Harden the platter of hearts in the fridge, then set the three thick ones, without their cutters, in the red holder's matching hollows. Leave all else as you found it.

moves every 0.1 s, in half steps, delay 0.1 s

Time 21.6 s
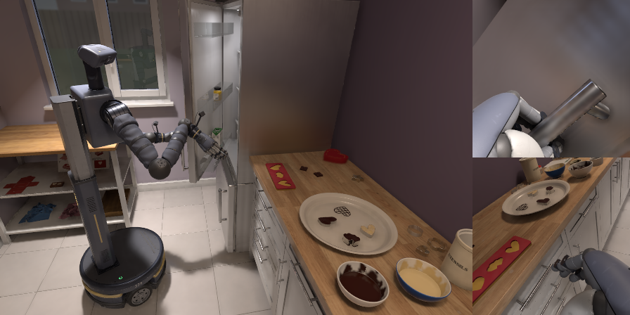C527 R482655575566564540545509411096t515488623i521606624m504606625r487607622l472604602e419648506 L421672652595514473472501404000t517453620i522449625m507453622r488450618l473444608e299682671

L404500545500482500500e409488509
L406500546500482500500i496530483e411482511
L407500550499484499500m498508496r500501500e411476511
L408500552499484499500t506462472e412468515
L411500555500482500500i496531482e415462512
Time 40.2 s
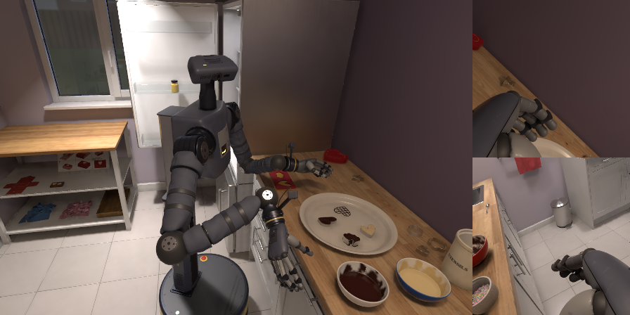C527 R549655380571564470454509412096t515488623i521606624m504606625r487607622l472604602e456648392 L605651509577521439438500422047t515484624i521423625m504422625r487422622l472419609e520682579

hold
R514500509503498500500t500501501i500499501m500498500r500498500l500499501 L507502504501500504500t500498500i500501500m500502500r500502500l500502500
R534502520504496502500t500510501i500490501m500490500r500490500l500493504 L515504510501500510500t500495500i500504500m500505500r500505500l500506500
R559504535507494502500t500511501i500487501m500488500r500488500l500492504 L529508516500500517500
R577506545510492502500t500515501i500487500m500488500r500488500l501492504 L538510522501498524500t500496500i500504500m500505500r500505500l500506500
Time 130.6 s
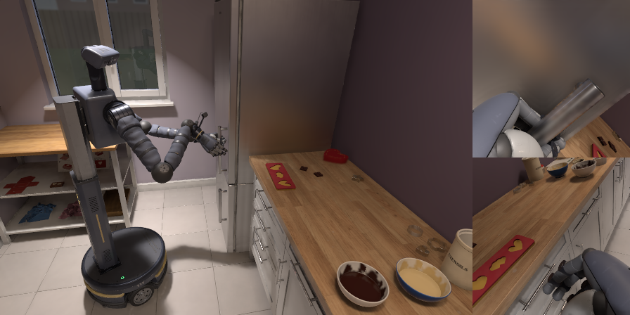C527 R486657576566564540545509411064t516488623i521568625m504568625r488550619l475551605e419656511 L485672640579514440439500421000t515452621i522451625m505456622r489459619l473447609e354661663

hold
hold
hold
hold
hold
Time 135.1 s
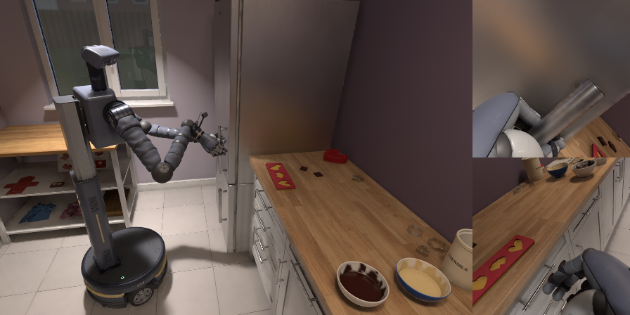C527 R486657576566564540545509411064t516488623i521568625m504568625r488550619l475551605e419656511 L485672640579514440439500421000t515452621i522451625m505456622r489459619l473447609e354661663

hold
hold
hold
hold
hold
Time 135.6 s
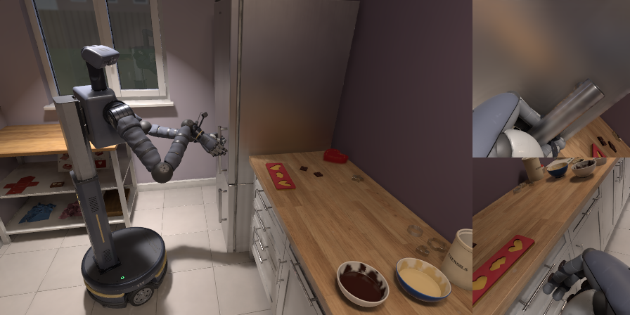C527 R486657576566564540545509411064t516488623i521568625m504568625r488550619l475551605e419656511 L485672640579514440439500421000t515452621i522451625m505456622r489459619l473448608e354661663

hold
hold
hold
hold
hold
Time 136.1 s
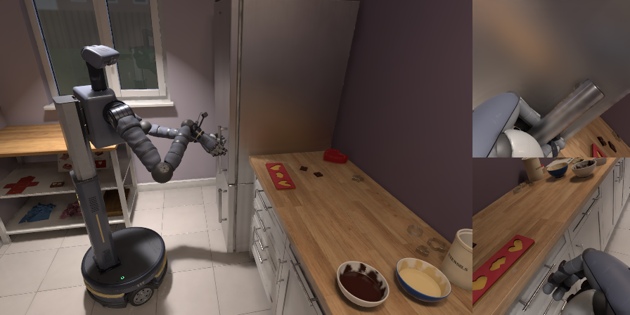C527 R486657576566564540545509411064t516488623i521568625m504568625r488550619l475551605e419656511 L485672640579514440439500421000t515452621i522451625m505456622r489459619l473448608e354661663

hold
hold
hold
hold
Li495530482
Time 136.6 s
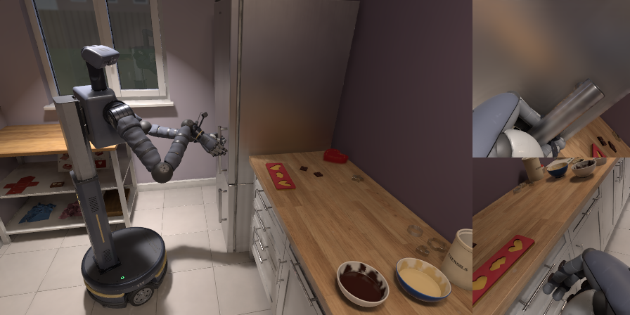C527 R486657576566564540545509411064t516488623i521568625m504568625r488550619l475551605e419656511 L485672640579514440439500421000t515452621i522451625m505456622r489459619l473448608e354661663

hold
hold
hold
hold
hold
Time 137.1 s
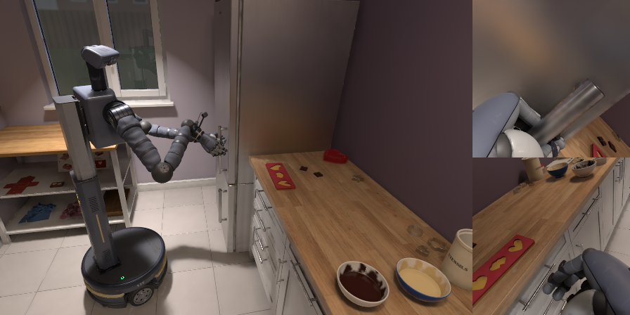C527 R486657576566564540545509411064t516488623i521568625m504568625r488550619l475551605e419656511 L485672640579514440439500421000t515452621i522451625m505456622r489459619l473448608e354661663

hold
hold
hold
hold
hold
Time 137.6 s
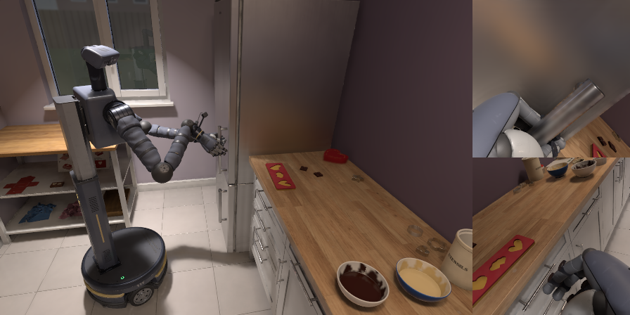C527 R486657576566564540545509411064t516488623i521568625m504568625r488550619l475551605e419656511 L485672640579514440439500421000t515452621i522451625m505456622r489459619l473448608e354661663

hold
hold
hold
hold
hold
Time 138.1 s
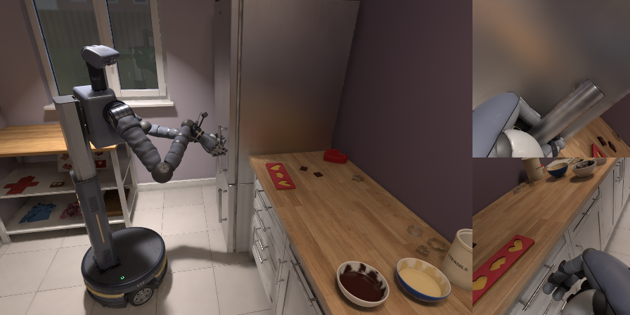C527 R486657576566564540545509411064t516488623i521568625m504568625r488550619l475551605e419656511 L485672640579514440439500421000t515452621i522451625m505456622r489459619l473448608e354661663

hold
Ll500501500
hold
hold
hold
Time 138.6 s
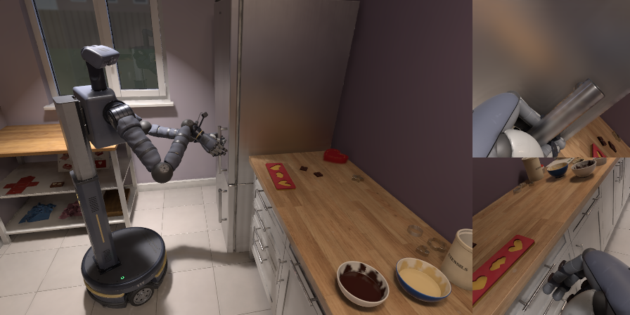C527 R486657576566564540545509411064t516488623i521568625m504568625r488550619l475551605e419656511 L485672640579514440439500421000t515452621i522450625m505456622r489459619l473447609e354661663

Ll501502499
hold
hold
Ll500501500
hold
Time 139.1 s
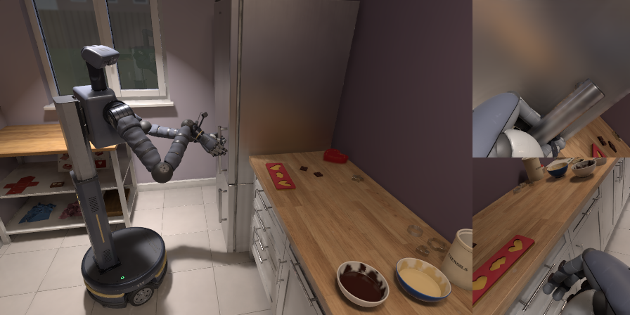C527 R486657576566564540545509411064t516488623i521568625m504568625r488550619l475551605e419656511 L485672640579514440439500421000t515452621i522450625m505456622r489459619l473447608e354661663

hold
hold
Ll500502499
hold
hold
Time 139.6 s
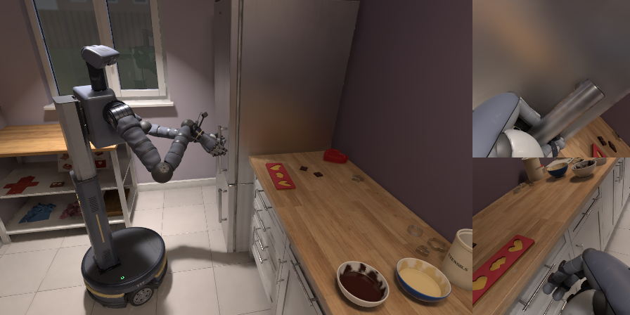C527 R486657576566564540545509411064t516488623i521568625m504568625r488550619l475551605e419656511 L485672640579514440439500421000t515452621i522450625m505456622r489459619l473447609e354661663

Lt509460469l500501500
hold
hold
Ll500502500
hold
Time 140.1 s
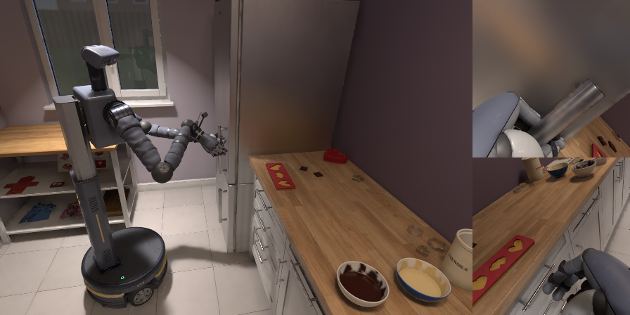C527 R486657576566564540545509411064t516488623i521568625m504568625r488550619l475551605e419656511 L485672640579514440439500421000t515452621i522450625m505456622r489459619l473447609e354661663

hold
Ll501503499
Ll501504499
hold
Ll501503499
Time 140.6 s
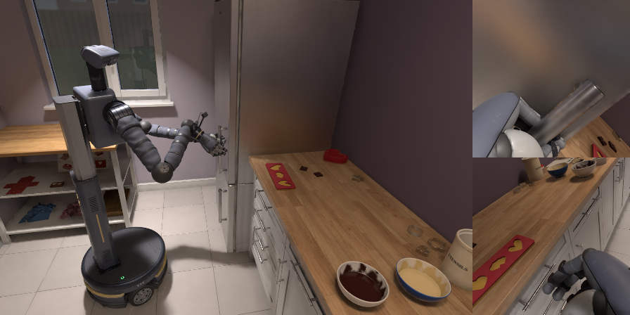C527 R486657576566564540545509411064t516488623i521568625m504568625r488550619l475551605e419656511 L485672640579514440439500421000t515452621i522450625m505456622r489459619l472447609e354661663

hold
hold
hold
hold
hold
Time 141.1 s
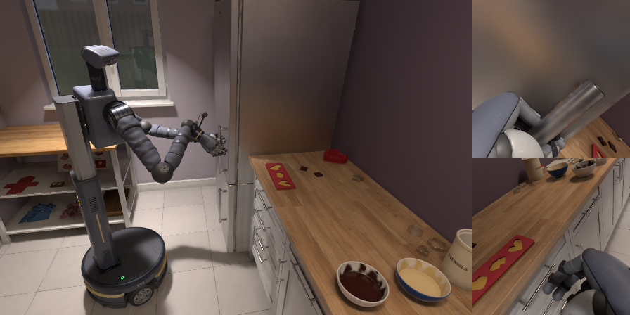C527 R486657576566564540545509411064t516488623i521568625m504568625r488550619l475551605e419656511 L485672640579514440439500421000t515452621i522451625m505456622r489459619l473447609e354661663

hold
hold
hold
hold
hold
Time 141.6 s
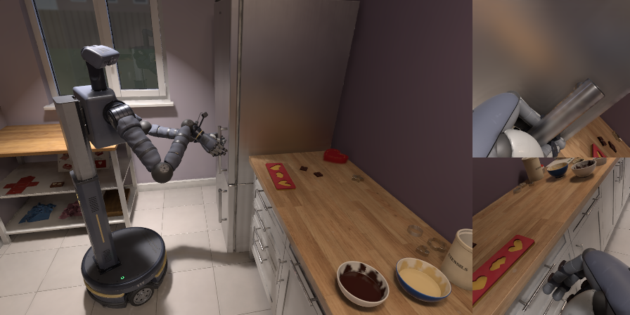C527 R486657576566564540545509411064t516488623i521568625m504568625r488550619l475551605e419656511 L485672640579514440439500421000t515452621i522451625m505456622r489459619l473447609e354661663

hold
hold
hold
hold
hold
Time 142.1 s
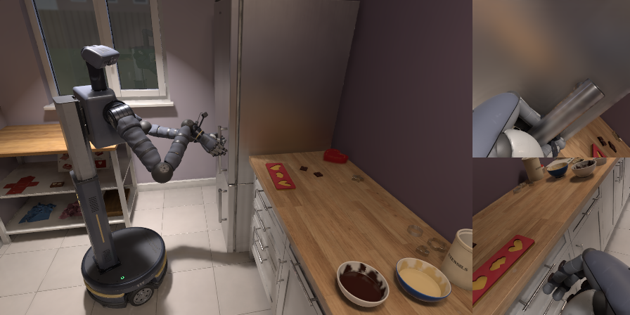C527 R486657576566564540545509411064t516488623i521568625m504568625r488550619l475551605e419656511 L485672640579514440439500421000t515452621i522451625m505456622r489459619l473447609e354661663

hold
Ll501503499
hold
hold
hold
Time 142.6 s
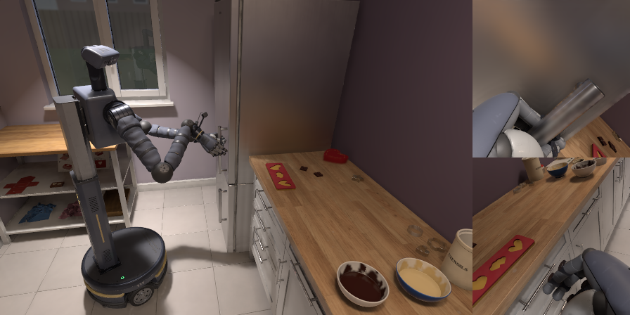C527 R486657576566564540545509411064t516488623i521568625m504568625r488550619l475551605e419656511 L485672640579514440439500421000t515452621i522451625m505456622r489459619l473447609e354661663

hold
hold
hold
hold
hold
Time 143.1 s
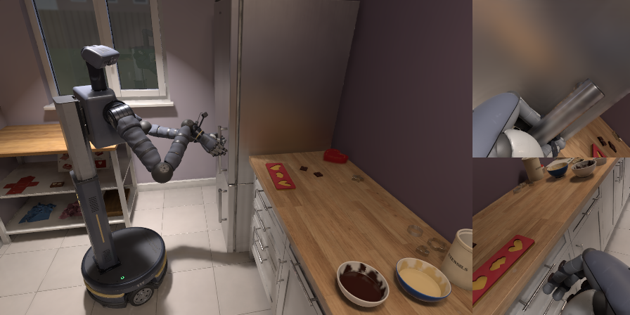C527 R486657576566564540545509411064t516488623i521568625m504568625r488550619l475551605e419656511 L485672640579514440439500421000t515452621i522451625m505456622r489459619l473447609e354661663

hold
hold
hold
hold
hold
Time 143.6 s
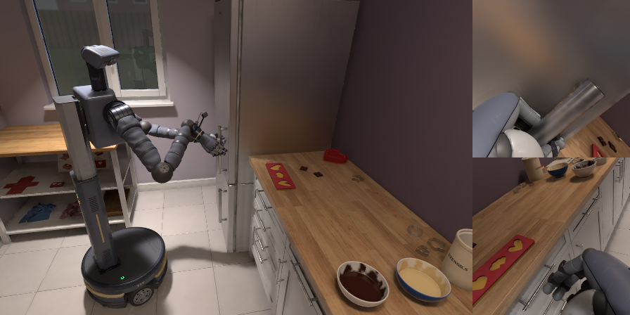C527 R486657576566564540545509411064t516488623i521568625m504568625r488550619l475551605e419656511 L485672640579514440439500421000t515452621i522451625m505456622r489459619l473447609e354661663

hold
hold
hold
hold
hold
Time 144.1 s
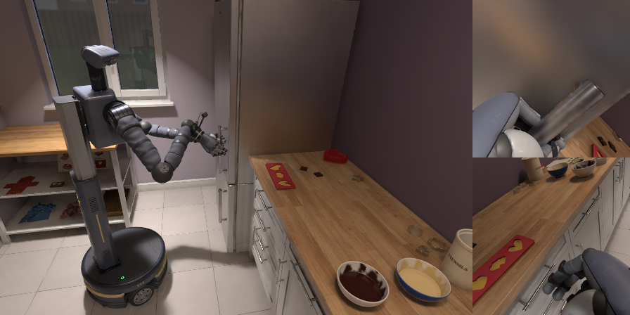C527 R486657576566564540545509411064t516488623i521568625m504568625r488550619l475551605e419656511 L485672640579514440439500421000t515452621i522451625m505456622r489459619l473447609e354661663

hold
hold
hold
hold
hold
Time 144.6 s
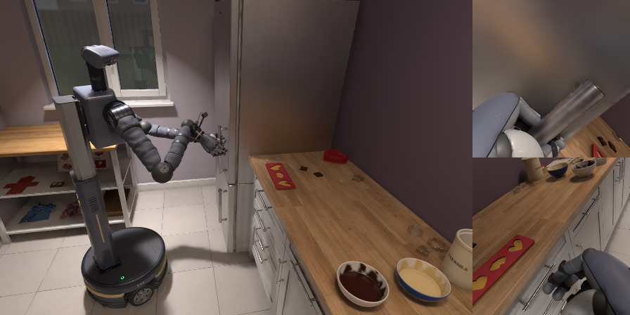C527 R486657576566564540545509411064t516488623i521568625m504568625r488550619l475551605e419656511 L485672640579514440439500421000t515452621i522451625m505456622r489459619l473447609e354661663

hold
Li495530483
hold
Lt509461469i495531482
hold
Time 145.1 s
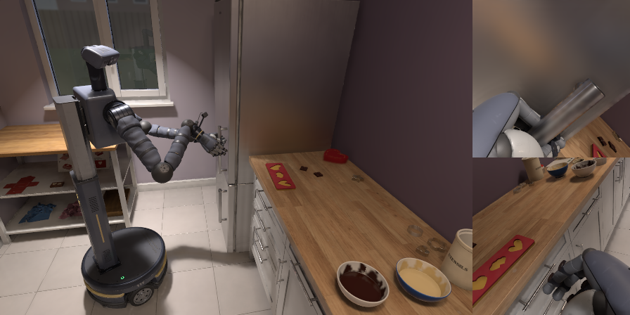C527 R486657576566564540545509411064t516488623i521568625m504568625r488550619l475551605e419656511 L485672640579514440439500421000t515452621i522450626m505456622r489459619l473448609e354661663

hold
hold
hold
hold
hold
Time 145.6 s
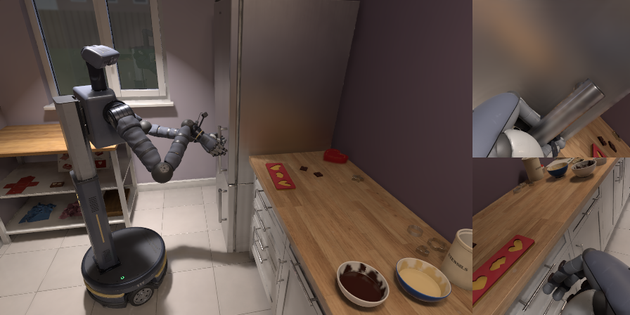C527 R486657576566564540545509411064t516488623i521568625m504568625r488550619l475551605e419656511 L485672640579514440439500421000t515452621i522450626m505456622r489459619l473448609e354661663

hold
hold
hold
hold
hold
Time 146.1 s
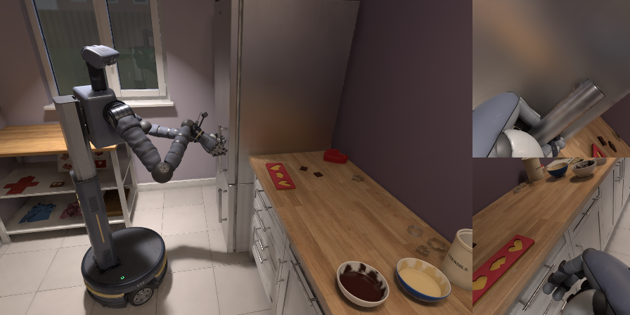C527 R486657576566564540545509411064t516488623i521568625m504568625r488550619l475551605e419656511 L485672640579514440439500421000t515452621i522450626m505456622r489459619l473448609e354661663

hold
hold
hold
hold
hold
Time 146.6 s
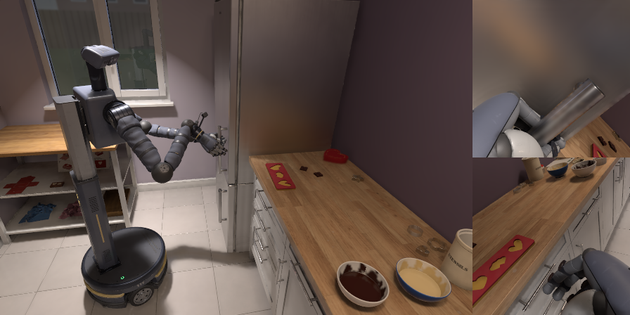C527 R486657576566564540545509411064t516488623i521568625m504568625r488550619l475551605e419656511 L485672640579514440439500421000t515452621i522450626m505456622r489459619l473448609e354661663

hold
hold
Ll502503499
hold
hold
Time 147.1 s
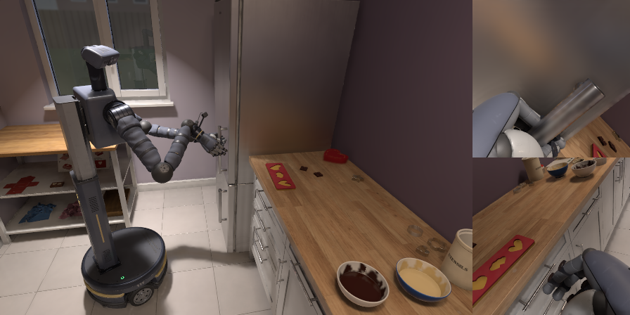C527 R486657576566564540545509411064t516488623i521568625m504568625r488550619l475551605e419656511 L485672640579514440439500421000t515452621i522450626m505456622r489459619l473448609e354661663

Ll501502499
hold
hold
hold
hold
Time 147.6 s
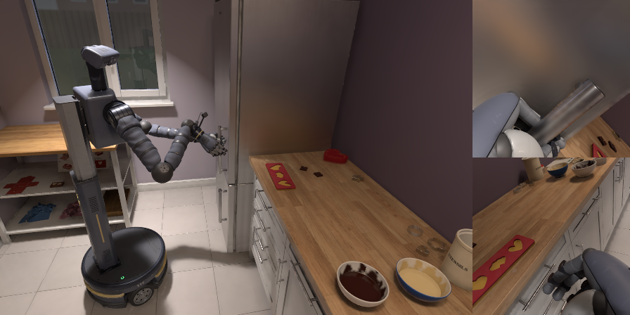C527 R486657576566564540545509411064t516488623i521568625m504568625r488550619l475551605e419656511 L485672640579514440439500421000t515452621i522450626m505456622r489459619l473448608e354661663

hold
hold
Ll500501500
hold
hold
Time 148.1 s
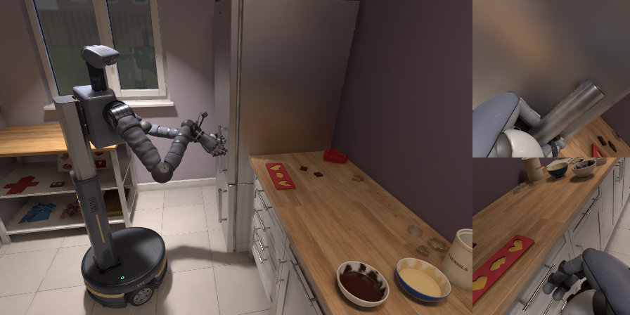C527 R486657576566564540545509411064t516488623i521568625m504568625r488550619l475551605e419656511 L485672640579514440439500421000t515452621i522450626m505456622r489459619l473448609e354661663

Ll501503499
hold
hold
hold
hold
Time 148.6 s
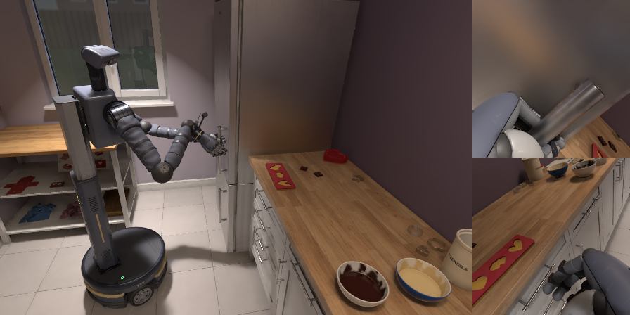C527 R486657576566564540545509411064t516488623i521568625m504568625r488550619l475551605e419656511 L485672640579514440439500421000t515452621i522450626m505456622r489459619l473448609e354661663

hold
hold
hold
hold
hold
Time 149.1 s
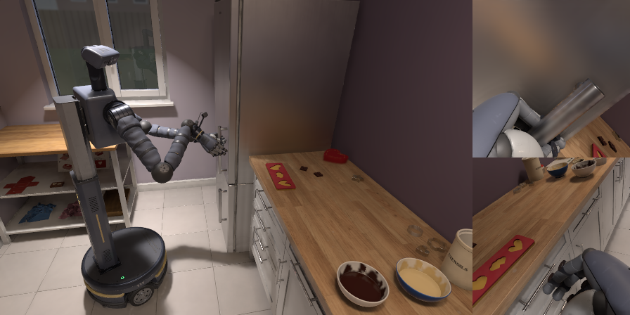C527 R486657576566564540545509411064t516488623i521568625m504568625r488550619l475551605e419656511 L485672640579514440439500421000t515452621i522450626m505456622r489459619l473448609e354661663

hold
hold
hold
hold
hold
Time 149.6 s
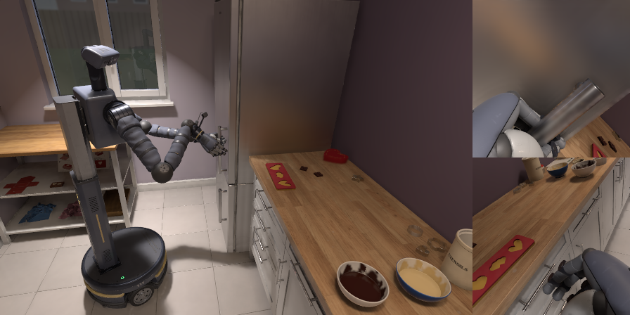C527 R486657576566564540545509411064t516488623i521568625m504568625r488550619l475551605e419656511 L485672640579514440439500421000t515452621i522450626m505456622r489459619l473448609e354661663

hold
hold
hold
hold
hold
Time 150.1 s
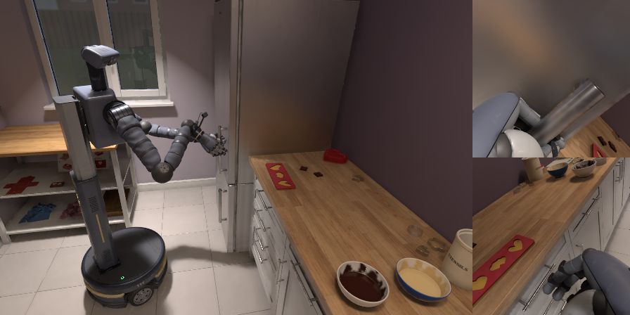C527 R486657576566564540545509411064t516488623i521568625m504568625r488550619l475551605e419656511 L485672640579514440439500421000t515452621i522450626m505456622r489459619l473448609e354661663

hold
hold
hold
hold
hold
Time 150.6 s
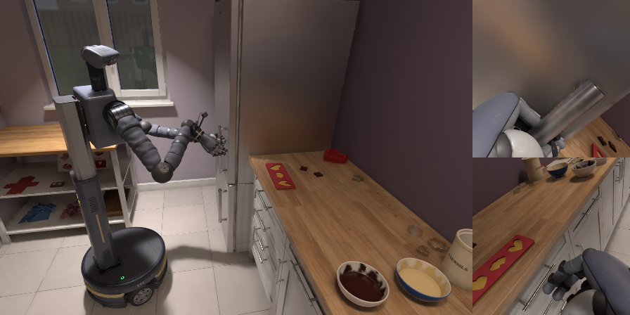C527 R486657576566564540545509411064t516488623i521568625m504568625r488550619l475551605e419656511 L485672640579514440439500421000t515452621i522450626m505456622r489459619l473448609e354661663

hold
hold
hold
hold
hold
